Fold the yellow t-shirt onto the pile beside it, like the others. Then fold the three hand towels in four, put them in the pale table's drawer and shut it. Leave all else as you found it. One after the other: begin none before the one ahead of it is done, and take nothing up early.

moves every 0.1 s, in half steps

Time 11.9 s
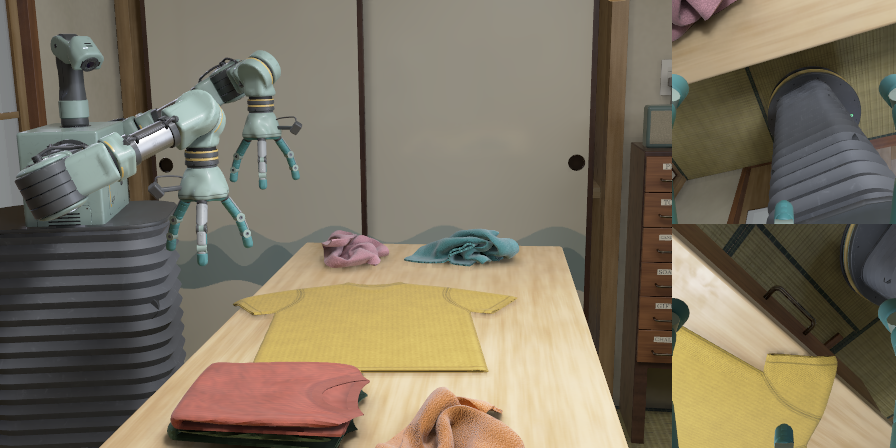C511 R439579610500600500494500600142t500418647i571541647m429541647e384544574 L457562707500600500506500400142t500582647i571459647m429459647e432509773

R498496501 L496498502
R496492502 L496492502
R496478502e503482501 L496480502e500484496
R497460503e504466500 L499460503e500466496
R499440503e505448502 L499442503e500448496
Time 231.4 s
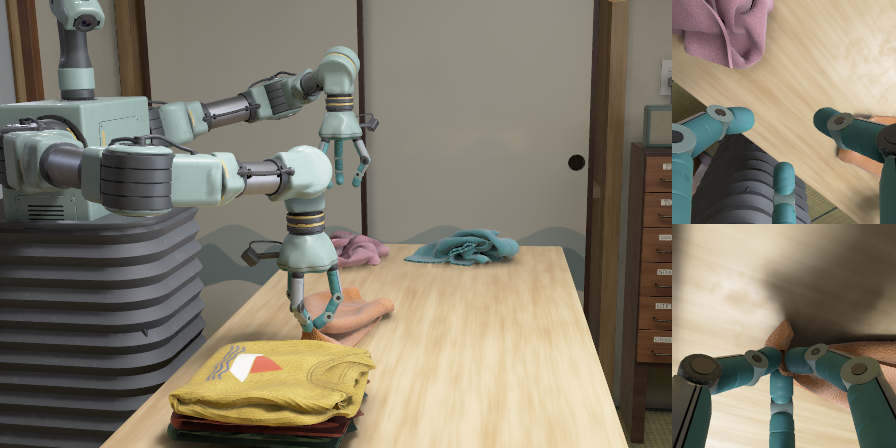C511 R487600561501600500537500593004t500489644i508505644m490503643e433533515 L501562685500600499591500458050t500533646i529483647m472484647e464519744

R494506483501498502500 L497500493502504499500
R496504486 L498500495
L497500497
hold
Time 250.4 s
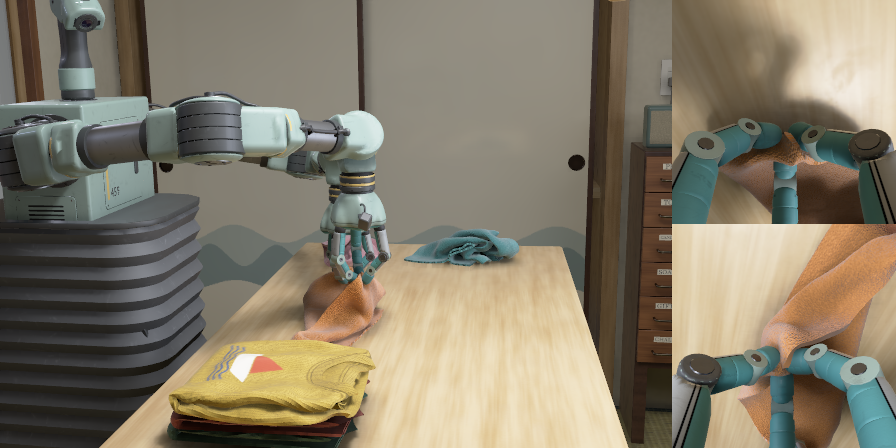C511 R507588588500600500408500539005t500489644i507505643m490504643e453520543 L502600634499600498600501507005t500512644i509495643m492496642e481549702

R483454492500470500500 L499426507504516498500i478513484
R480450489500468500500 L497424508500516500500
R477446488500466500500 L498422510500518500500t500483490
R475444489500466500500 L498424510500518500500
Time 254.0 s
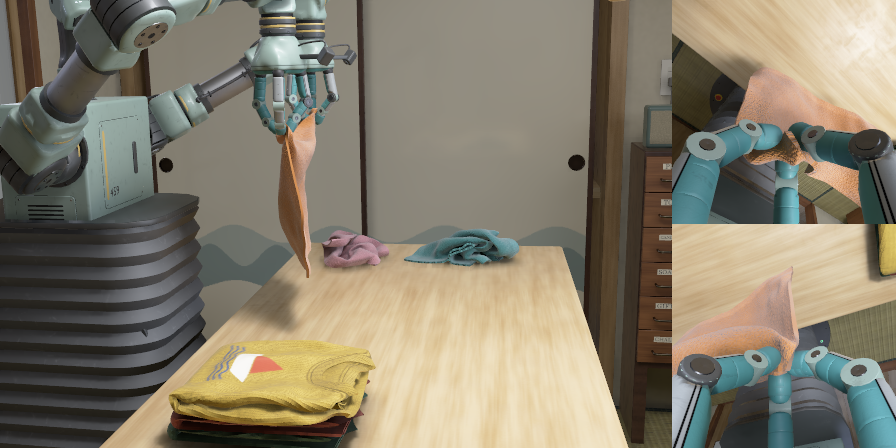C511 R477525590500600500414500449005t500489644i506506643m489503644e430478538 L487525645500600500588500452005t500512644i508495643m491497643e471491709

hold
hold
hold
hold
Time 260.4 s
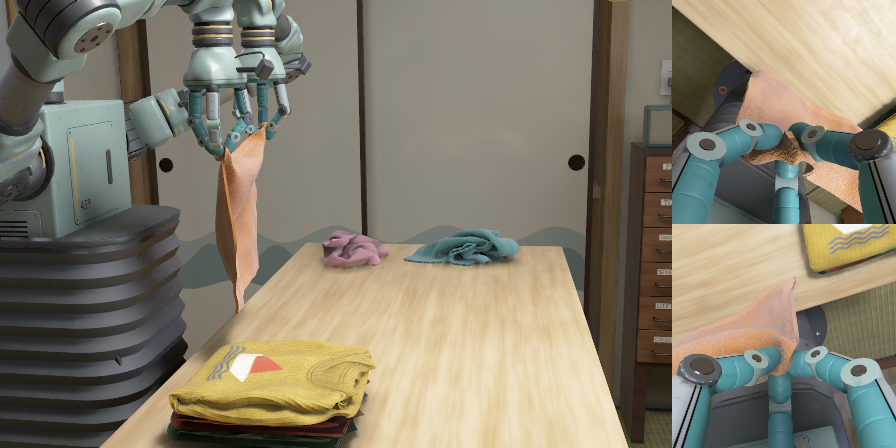C511 R455529556500600500414500448005t500489644i506506642m489503644e422480495 L466529613500600500588500452005t500512644i508495643m491497643e470496677

R500554500 L498554501
R503562501 L502564499
R503566501 L503566501
R502564499 L504564500e518556501
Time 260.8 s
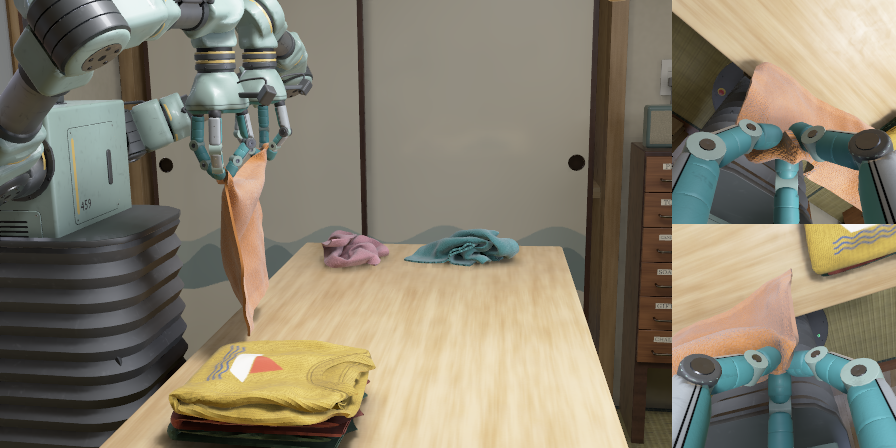C511 R456539556500600500414500448005t500489644i506506642m489503644e426486493 L467539612500600500588500452005t500512644i508495643m491497643e473504678

R504556500 L506554499
R508546499 L510546498
R516538497 L516538497
R524534496 L523536496
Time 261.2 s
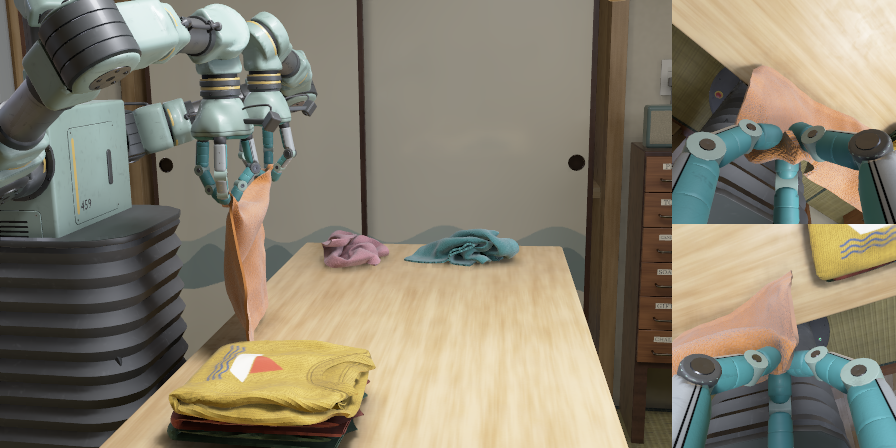C511 R457548556500600500414500448005t500489644i506506642m489503644e428491492 L468548612500600500588500452005t500512644i508495643m491497643e475511678

R534532493 L532532494
R541530493 L541530493
R547528492 L549528491
R552526490 L553526491
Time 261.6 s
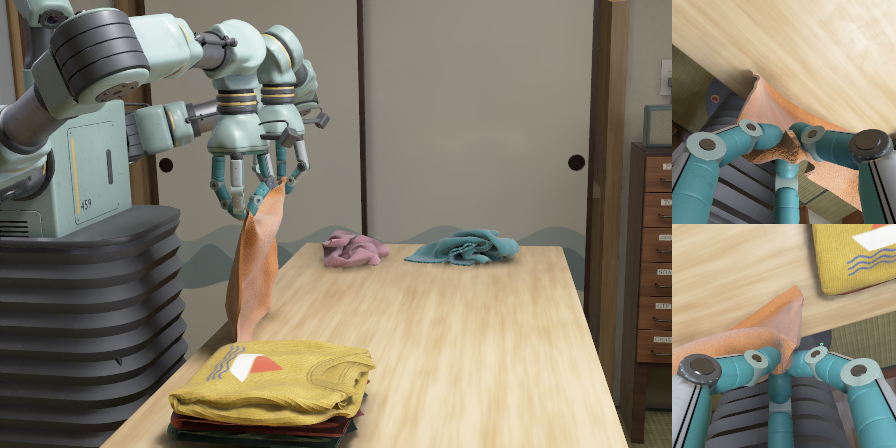C511 R464554554500600500414500448005t500489644i506506642m489503644e431494492 L475553611500600500588500452005t500512644i508495643m491497643e475514678

R557526490 L555524491
R559524489 L559524491
R561524490 L561524490
R561524490 L561526490
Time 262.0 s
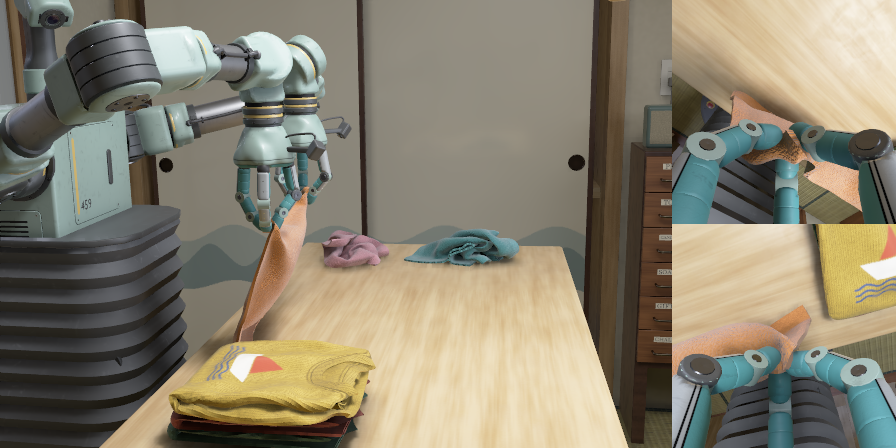C511 R474558552500600500414500448005t500489644i506506642m489503644e434497494 L485558609499600500588500452005t500512644i508495643m491497643e476516677

R559524491 L559524489
R557526490 L557526490
R554528489 L554526489
R551528490 L551528490
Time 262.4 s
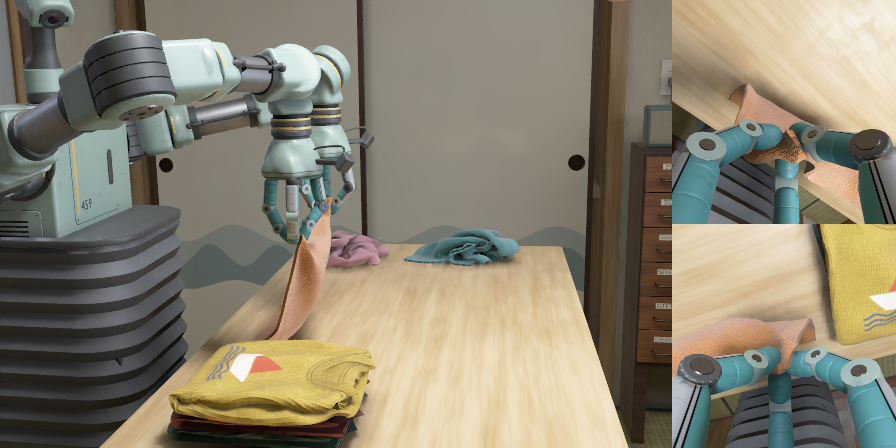C511 R484563551500600500414500448005t500489644i506506642m489503644e438500497 L495563607500600500588500452005t500512644i508495643m491497643e477517674

R549530491 L549528491
R547530492 L547530492
R547530492 L547530492
R547530492 L547530492
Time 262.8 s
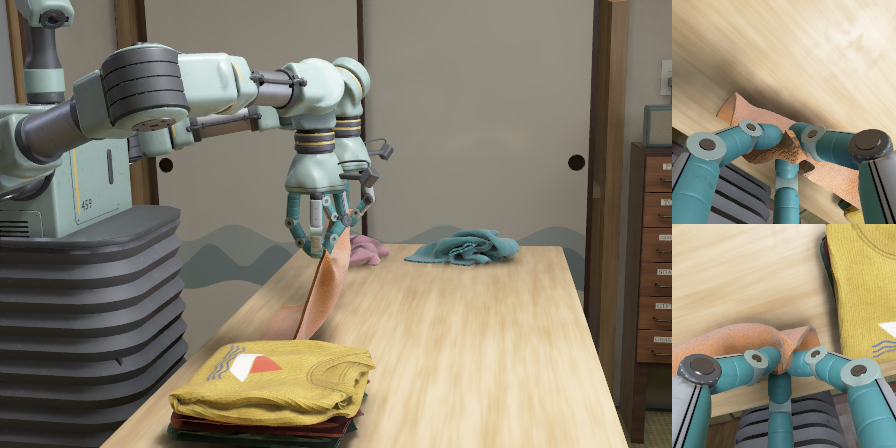C511 R491568549500600500414500448005t500489644i506506642m489503644e442504500 L502567606499600500588500452005t500512644i508495643m491497643e478520670

R548530489 L547530492
R546532490 L547532492
R546532490 L547532492e509528465
R545532493 L544532491
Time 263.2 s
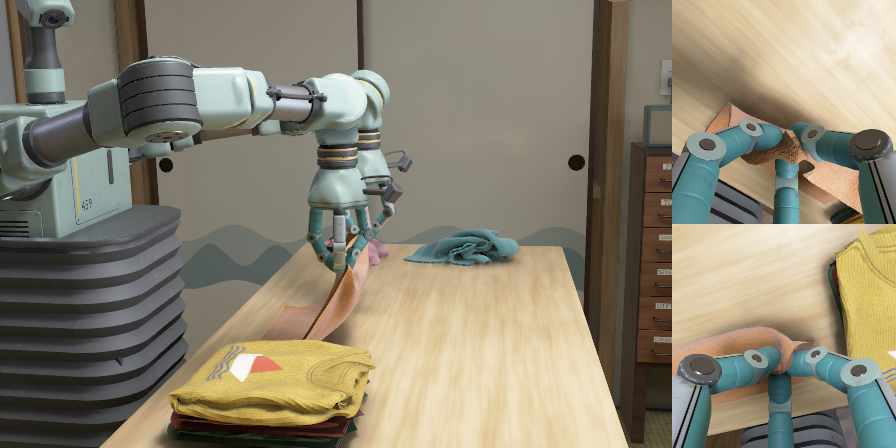C511 R501574547500600500414500448005t500489644i506506642m489503644e445508503 L512574604500600500588500452005t500512644i508495643m491497643e479523666

R543534494 L542534492
R542534492 L542534492
R541536493 L541536493
R538536492 L539536493
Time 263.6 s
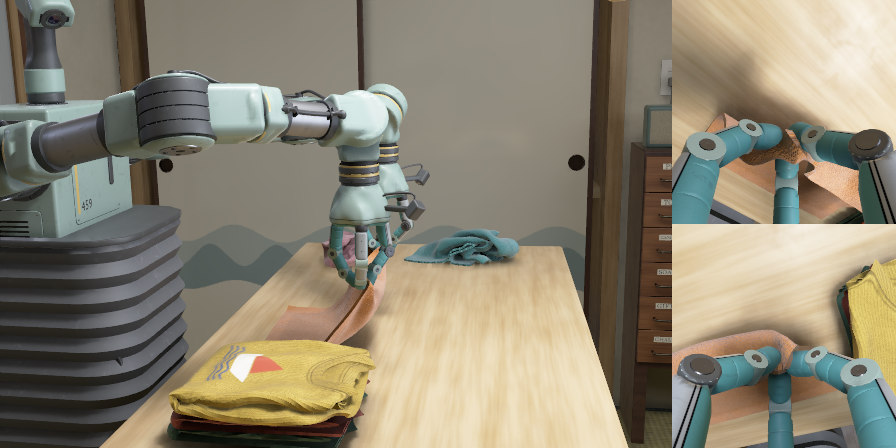C511 R508580546500600500414500448005t500489644i506506642m489503644e449513508 L519580602499600500588500452005t500512644i508495643m491497643e480527661

R532538494 L532538494
R531538495 L529538496
R526536495 L524538496
R523534496 L523536496
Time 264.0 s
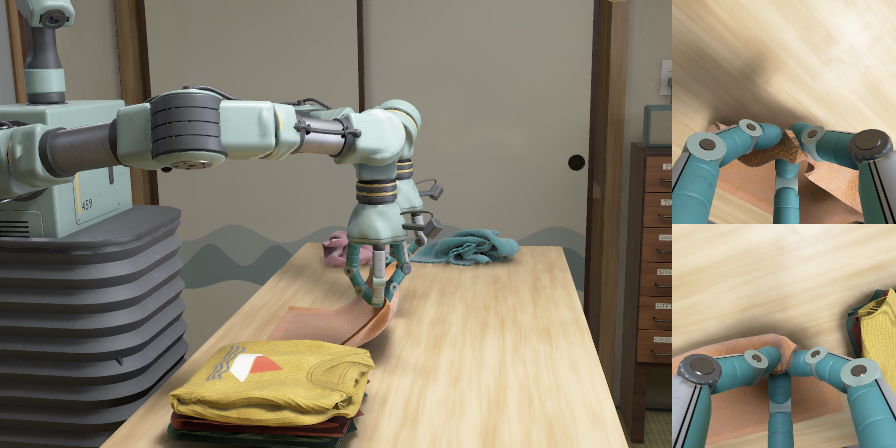C511 R514587545500600500414500448005t500489644i506506642m489503644e452518512 L525587601499600500588500452005t500512644i508495643m491497643e481530657

R518532496 L520532495
R516532497 L516530497
R514528498 L514528496
R513526499 L513524499
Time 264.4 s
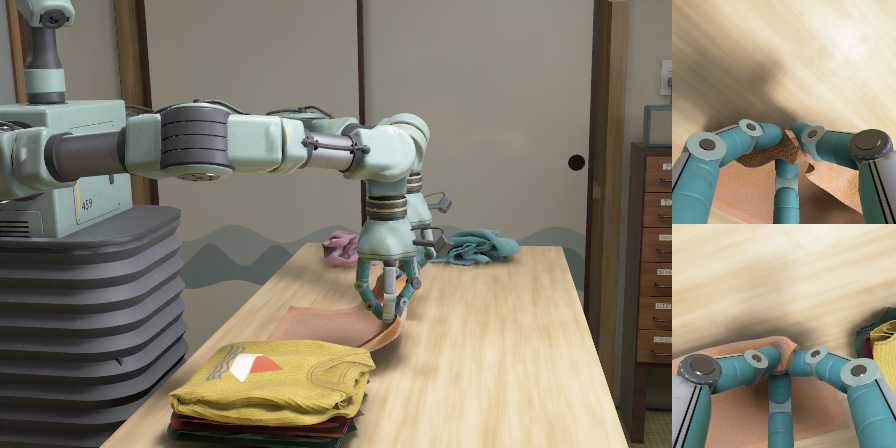C511 R518593544500600500414500448005t500489644i506506642m489503644e454522514 L528592601500600500588500452005t500512644i508495643m491497643e481534653

R510520498 L510520498
R508518499 L508518499
R506514499 L506514499
R504510500 L504510500
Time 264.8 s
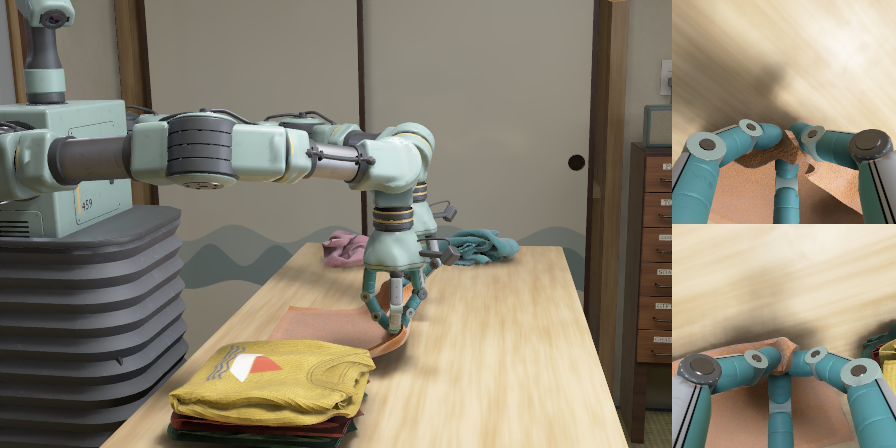C511 R520596544500600500414500448005t500489644i506506642m489503644e455525517 L530596600500600500588500452005t500512644i508495643m491497643e480536651

L503504501
hold
R497498499
hold
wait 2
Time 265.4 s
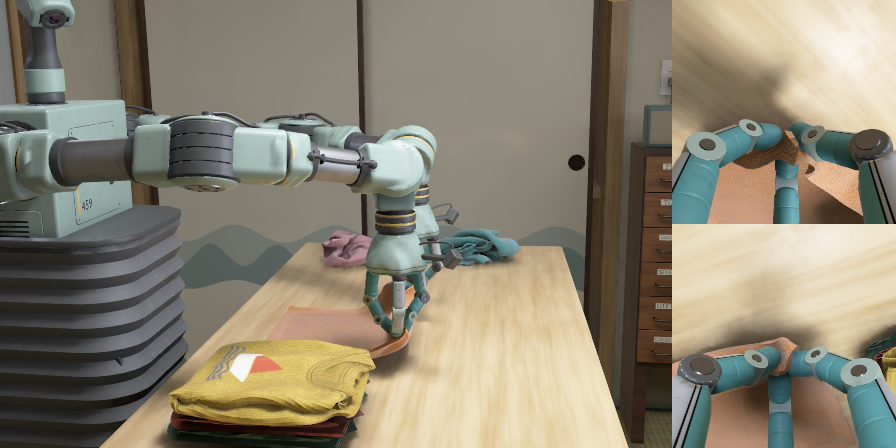C511 R520597544500600500414500448005t500489644i506506642m489503644e455526517 L531597600500600500588500452005t500512644i508495643m491497643e480536650

hold
R495494502 L494494501
R492490501 L492490501
R490484502 L488484503
R487478501 L486480504
R486474502 L484476503
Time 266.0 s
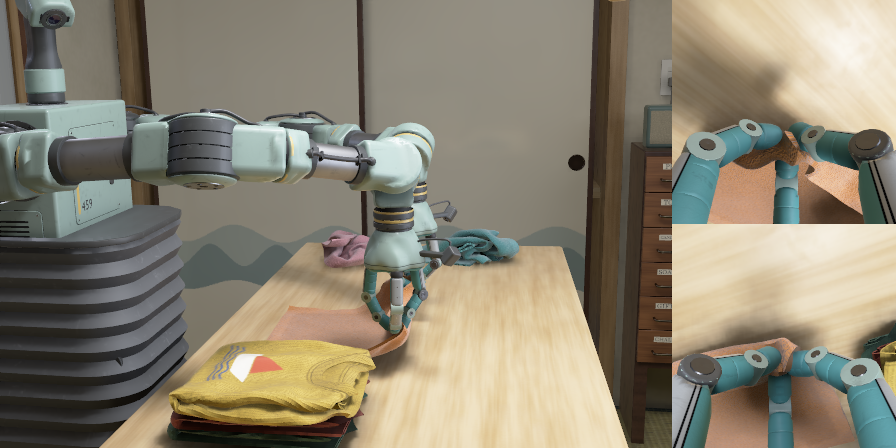C511 R520596544500600500414500448005t500489644i506506642m489503644e455524516 L530595600500600500588500452005t500512644i508495643m491497643e481535651

R484470503 L480472505
R482470504 L476470504
R478468505 L472468506
R472470506 L468470508
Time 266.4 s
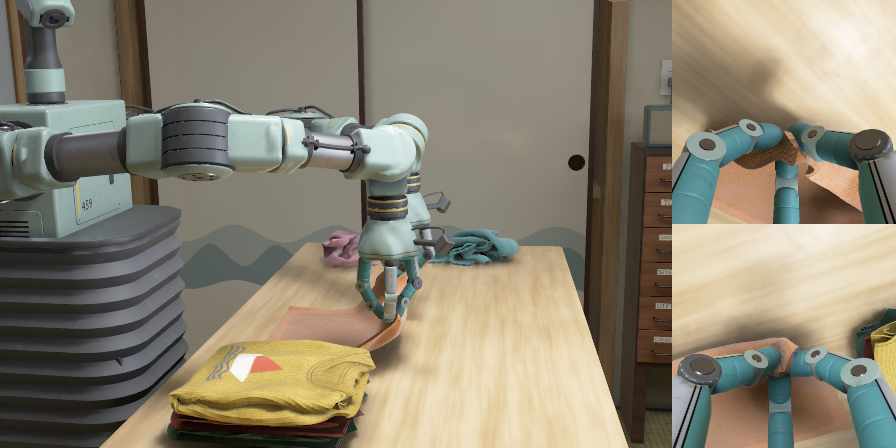C511 R517591544500600500414500448005t500489644i506506642m489503644e453521514 L527591601500600500588500452005t500512644i508495643m491497643e481533655

R465470505 L462470508
R460474505 L457474506
R459476506 L453478508
R457482506 L452482506
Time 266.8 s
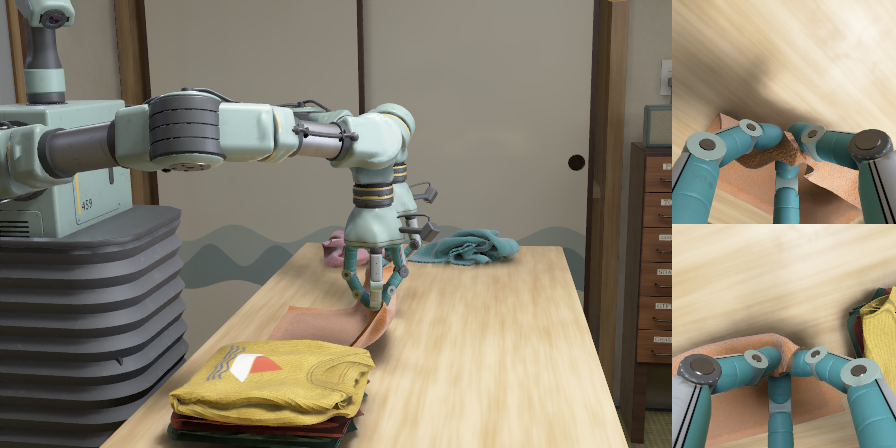C511 R512587545501600500414500448005t500489644i506506642m489503644e451517509 L521587602500600500588500452005t500512644i508495643m491497643e480531660

R455488507 L451488509
R455492507 L450492507
R455494507 L451494509
R455496507 L450496507e498514521
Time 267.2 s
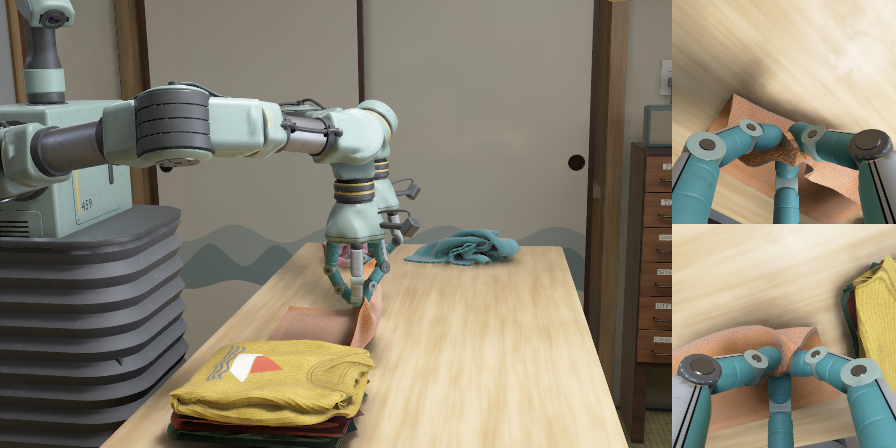C511 R505586546501600500414500448005t500489644i506506642m489503644e448515505 L513586603500600500588500452005t500512644i508495643m491497643e480531666

R455496507 L451496509
R455498507 L451498509
R455500507 L451500509
R455504507 L453504508
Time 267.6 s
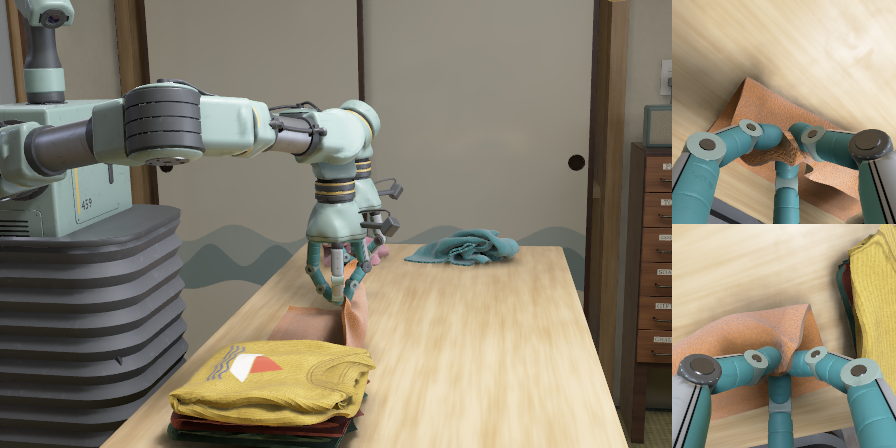C511 R499586547501600500414500448005t500489644i506506642m489503644e446515501 L507586604500600500588500452005t500512644i508495643m491497643e479532670

R457508506 L453510508
R458514508 L455516507
R459520507 L455520507
R459524507 L457522506
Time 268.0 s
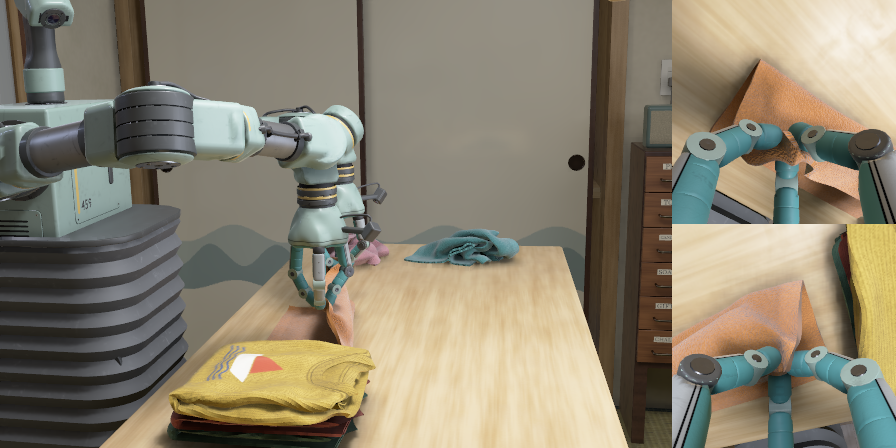C511 R491588549501600500414501448005t500489644i506506642m489503644e444516498 L498588606500600500588500452005t500512644i508495643m491497643e478535673

R459526507 L457524506
R461526507 L459526507
R463526506 L461528507
R465528505 L464528508
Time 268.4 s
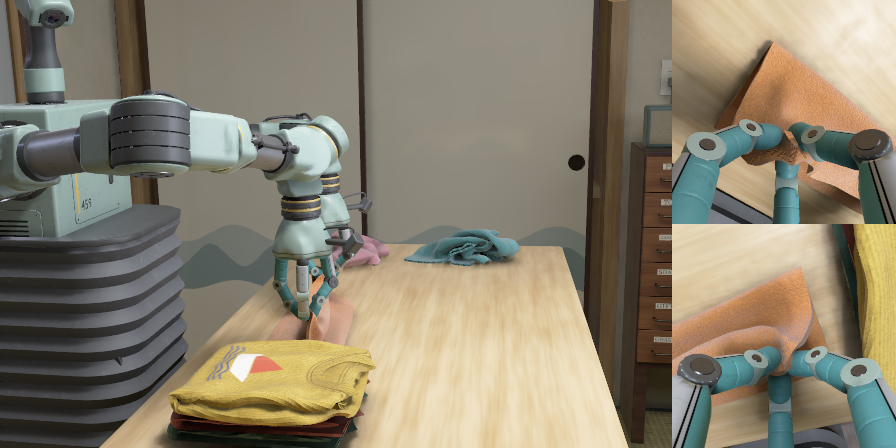C511 R485592550500600500414500448005t500489644i506506642m489503644e443518495 L492593607500600500588500452005t500512644i508495643m491497643e478539676

R467532504 L466530507
R469532505 L468530506
R471532504 L471530504
R476528504 L473530503
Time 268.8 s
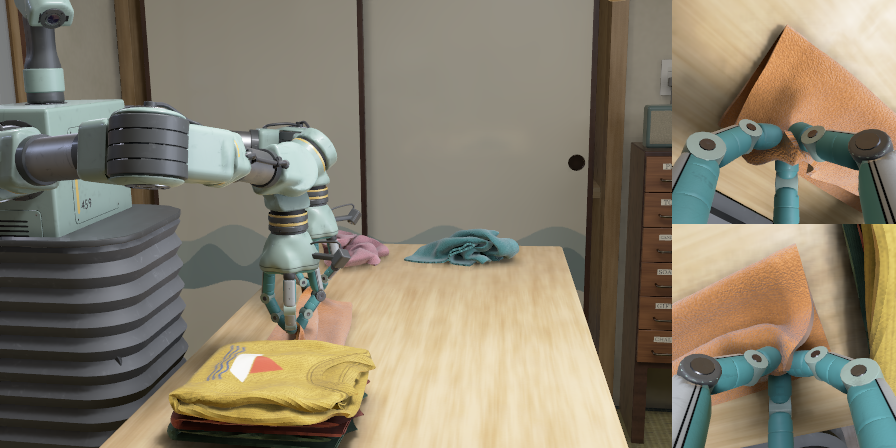C511 R480598551500600500414500448005t500489644i506506642m489503644e442522494 L487598608500600500588500452005t500512644i508495643m491497643e477543677

R477526504 L476526504
R480520505 L479522503
R482518504 L482518504
R486514502 L486512502
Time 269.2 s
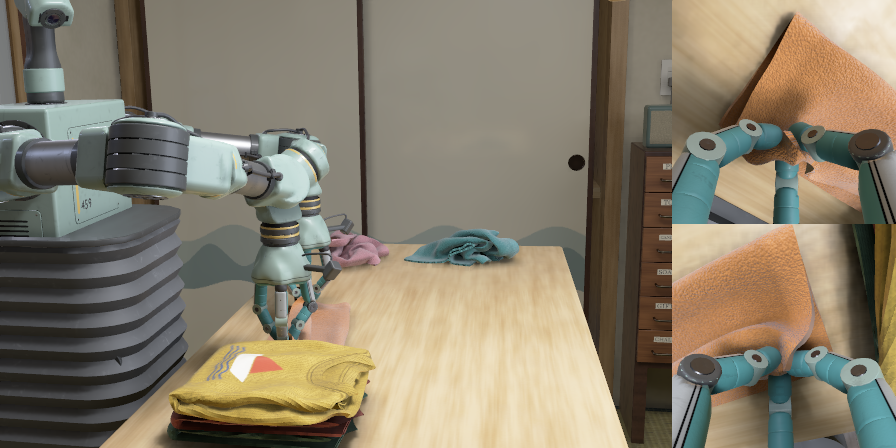C511 R477602551500600500414500448005t500489644i506506642m489503644e442524493 L483602608500600500588500452005t500512644i508495643m491497643e476546678

R489510500 L488510503
R494504501
hold
hold
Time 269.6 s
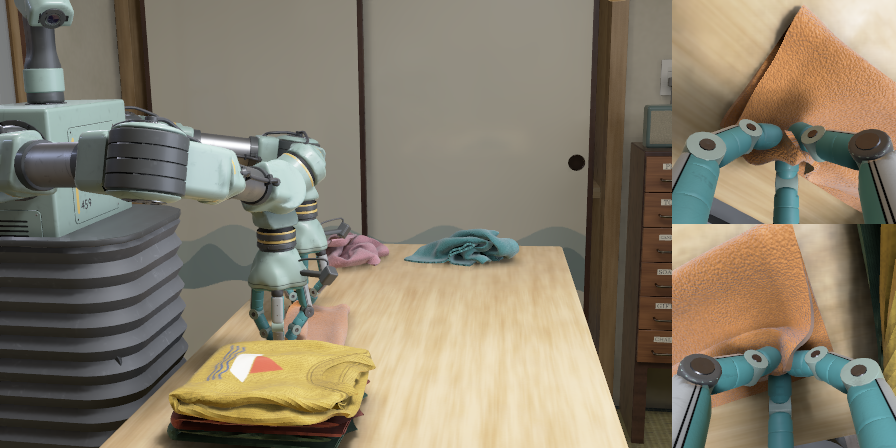C511 R476604551500600500414500448005t500489644i506506642m489503644e442525493 L482604609500600500588500452005t500512644i508495643m491497643e476547679

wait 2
R498494501 L500494500
R500492500 L504490498
R503488501 L508484499
R504484500 L510478498
